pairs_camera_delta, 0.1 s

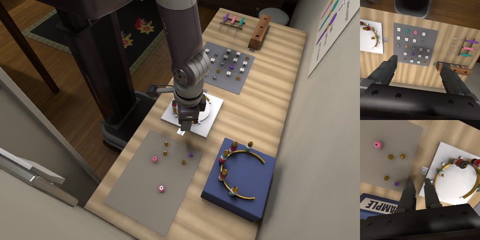R 15 8 636, -3 53 85, -7 -85 52, 22. L 149 -411 668, -3 54 84, 45 -74 50, 94. Base. Camera 1398, 3 -54 -84

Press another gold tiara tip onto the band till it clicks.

R: position x=-1 y=+48 z=-14 rotation rx=-0.7 ry=-2.7 rz=-4.0 | L: position x=+0 y=+0 z=+0 rotation rx=+0.1 ry=+0.0 rz=+0.0 | base forward=+0 left=+0 turn_left=+0.0
